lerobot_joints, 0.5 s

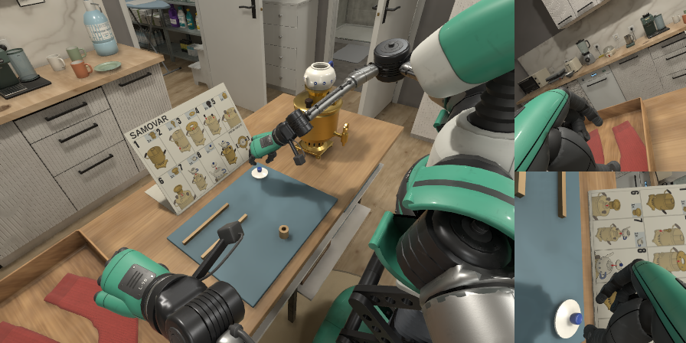R joints 100 36 -111 105 41 -51 37, 562 -72 94, 34 -32 -89, 69 72 0, 17, tips 15 24 124, 15 69 126, 6 44 75, -10 40 66, -22 39 59. L joints 107 125 -93 132 70 -36 34, 413 455 279, 49 -10 -86, -85 -25 -46, 32, tips 16 -14 124, 15 -79 126, 6 -44 74, -10 -40 66, -21 -39 60. Torso joints 268. Base. Camera 95 520 699, 48 -59 -65, -80 -59 -6
{"right_j1.pos": 99.6, "right_j2.pos": 36.3, "right_j3.pos": -111.0, "right_j4.pos": 104.7, "right_j5.pos": 41.3, "right_j6.pos": -51.1, "right_j7.pos": 36.5, "right_grip.pos": 18, "right_thumb_x.pos": 14.8, "right_thumb_y.pos": 24.2, "right_thumb_z.pos": 124.3, "right_index_x.pos": 15.1, "right_index_y.pos": 69.5, "right_index_z.pos": 125.7, "right_middle_x.pos": 6.4, "right_middle_y.pos": 43.5, "right_middle_z.pos": 74.7, "right_ring_x.pos": -10.0, "right_ring_y.pos": 40.1, "right_ring_z.pos": 65.8, "right_little_x.pos": -21.6, "right_little_y.pos": 38.5, "right_little_z.pos": 59.4, "left_j1.pos": 107.4, "left_j2.pos": 124.6, "left_j3.pos": -92.9, "left_j4.pos": 132.4, "left_j5.pos": 70.3, "left_j6.pos": -36.0, "left_j7.pos": 34.1, "left_grip.pos": 33, "left_thumb_x.pos": 15.6, "left_thumb_y.pos": -14.4, "left_thumb_z.pos": 124.1, "left_index_x.pos": 15.3, "left_index_y.pos": -79.1, "left_index_z.pos": 125.8, "left_middle_x.pos": 6.2, "left_middle_y.pos": -43.7, "left_middle_z.pos": 74.1, "left_ring_x.pos": -9.8, "left_ring_y.pos": -40.3, "left_ring_z.pos": 66.2, "left_little_x.pos": -21.4, "left_little_y.pos": -39.3, "left_little_z.pos": 59.7, "t1.pos": 268.1, "forward.pos": 0.0, "left.pos": 0.0, "turn_left.pos": 0.0}

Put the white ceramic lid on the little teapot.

{"right_j1.pos": 97.1, "right_j2.pos": 34.4, "right_j3.pos": -112.7, "right_j4.pos": 101.1, "right_j5.pos": 36.9, "right_j6.pos": -49.5, "right_j7.pos": 38.2, "right_grip.pos": 18, "right_thumb_x.pos": 14.9, "right_thumb_y.pos": 24.0, "right_thumb_z.pos": 124.3, "right_index_x.pos": 14.8, "right_index_y.pos": 69.8, "right_index_z.pos": 125.8, "right_middle_x.pos": 6.3, "right_middle_y.pos": 43.5, "right_middle_z.pos": 75.0, "right_ring_x.pos": -10.1, "right_ring_y.pos": 39.7, "right_ring_z.pos": 65.8, "right_little_x.pos": -21.3, "right_little_y.pos": 38.5, "right_little_z.pos": 59.4, "left_j1.pos": 107.4, "left_j2.pos": 124.5, "left_j3.pos": -93.1, "left_j4.pos": 132.3, "left_j5.pos": 70.2, "left_j6.pos": -35.8, "left_j7.pos": 34.1, "left_grip.pos": 34, "left_thumb_x.pos": 15.5, "left_thumb_y.pos": -14.1, "left_thumb_z.pos": 124.1, "left_index_x.pos": 15.3, "left_index_y.pos": -79.0, "left_index_z.pos": 125.8, "left_middle_x.pos": 6.2, "left_middle_y.pos": -43.7, "left_middle_z.pos": 74.0, "left_ring_x.pos": -9.9, "left_ring_y.pos": -40.2, "left_ring_z.pos": 65.4, "left_little_x.pos": -20.9, "left_little_y.pos": -39.2, "left_little_z.pos": 59.0, "t1.pos": 269.0, "forward.pos": 0.0, "left.pos": 0.0, "turn_left.pos": 0.0}
